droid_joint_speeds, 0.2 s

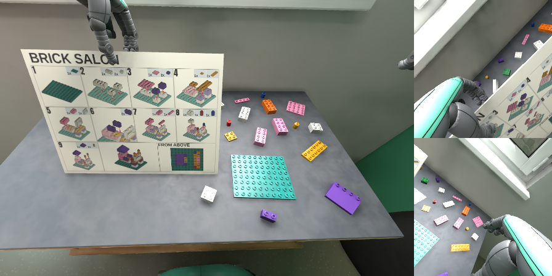R joints 72 125 -19 132 116 -69 26, 396 -339 306, 0 0 -100, 100 0 0, 96, tips 15 -12 123, 21 106 124, 4 106 125, -13 107 122, -28 104 102. L joints 117 43 -70 92 86 -95 36, 581 144 264, -26 2 -96, -93 25 26, 42, tips 15 -18 124, 24 -75 125, 6 -75 125, -10 -40 66, -21 -39 59. Torso joints 100. Base. Head -4 32. Camera 231 -6 416, 62 -6 -78, -7 -100 2

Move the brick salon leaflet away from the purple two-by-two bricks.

[0.01, 0.00, -0.01, 0.00, 0.00, 0.00, 0.00, 0.00, 0.000, 0.000, 0.000, 0.000, 0.000, 0.000, 0.000, 0.000, 0.000, 0.000, 0.000, 0.000, 0.000, 0.000, 0.000, -0.14, 0.09, -0.02, 0.15, -0.06, 0.11, 0.01, 0.56, 0.000, 0.000, 0.000, 0.000, 0.000, 0.000, 0.000, 0.000, 0.000, 0.000, 0.000, 0.000, 0.000, 0.000, 0.000, 0.001, 0.000, 0.000, 0.00, 0.00, 0.00]
